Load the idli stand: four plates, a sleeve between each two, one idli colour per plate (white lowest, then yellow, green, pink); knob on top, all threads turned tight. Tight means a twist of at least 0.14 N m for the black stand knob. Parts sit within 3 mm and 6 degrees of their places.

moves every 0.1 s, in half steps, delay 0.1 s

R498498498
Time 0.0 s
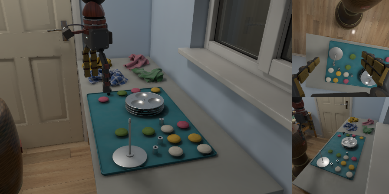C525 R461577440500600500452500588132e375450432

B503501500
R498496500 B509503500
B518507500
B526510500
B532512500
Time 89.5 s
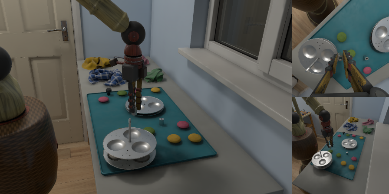C525 R488610467501600502538498593019e401484460

R498442409498524502500
R498442411498524502500
R499446419498522500500
R499456429498518500500
R499476451498512500500
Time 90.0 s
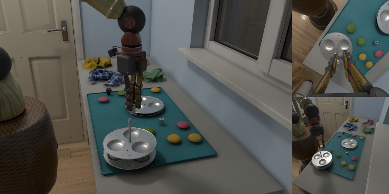C525 R488596445501600502556498583019e395479454

R499492472498508500500
R498498488
hold
hold
hold
hold
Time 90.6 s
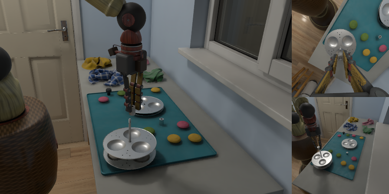C525 R488594439501600501560499580019e395479452

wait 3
R490510510
R483524517
R484524513
R493516505500500500500
R498512500
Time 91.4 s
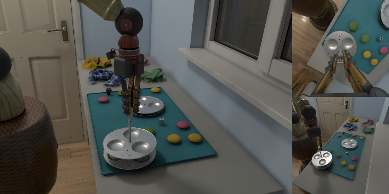C525 R486598442501600500560499580019e395479453

R498512498
R495512497505500495500
R493512495511500492500
R493510495
R495508497
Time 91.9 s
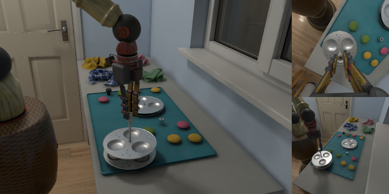C525 R485603441503600504560495580019e395480452

R498508500496500503500
R498506502494500503500
Re509510504
R498498500498500500500
hold
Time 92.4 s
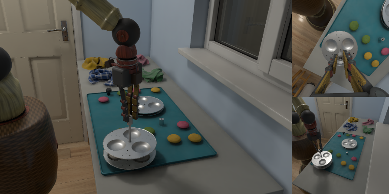C525 R485605441502600503560496580019e396481452

R498496500
hold
R498502502498500502500
R500508502495500505500
R500518502
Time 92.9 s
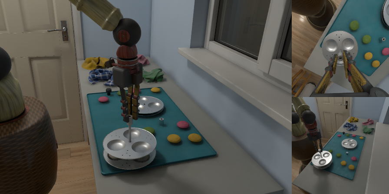C525 R486605441501600502560498580019e396481452

R498526502
R496542503
R496554501
R498556500
R498546502
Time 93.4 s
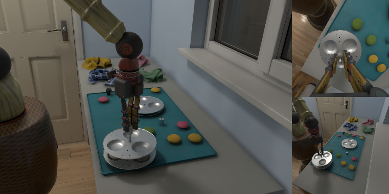C525 R486616442500600501560500580019e402485452

R498532500
R498518500
R498508500
R496504503500500500517
hold
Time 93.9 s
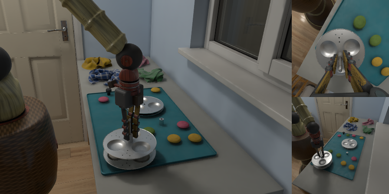C525 R486624442500600501560499580019e406488451

hold
R498498500
R498498500
hold
Re494506503
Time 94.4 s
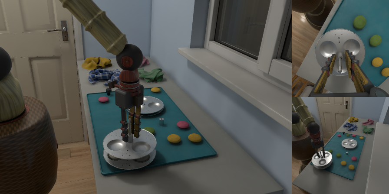C525 R486624442500600501560500580036e407488451

hold
hold
hold
R505492495
R516484489
R538474483
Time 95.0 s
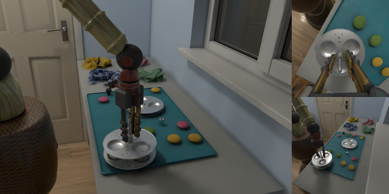C525 R486624441500600501560500580036e406488451

R558470483500502498530
R580476502500506498500
R590490526500508500500
R594502548500508500500
R590508557500510498500
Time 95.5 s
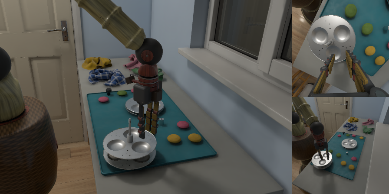C525 R504619441500600501563499578041e418491451

R586510559500510498500
R584510560500510498500
R586510559500510498500
R586510559502510498500
R588512559501510496500
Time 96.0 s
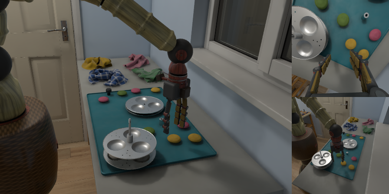C525 R528622456499600500570501572066e437502456

R586514557501510496500
R572522550502508498500
R556530539502506498500
R531530523
R512522510
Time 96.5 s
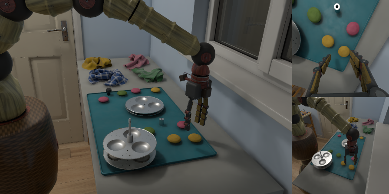C525 R549629470499600500575501566066e454516462

R498510502
hold
hold
hold
R500514500
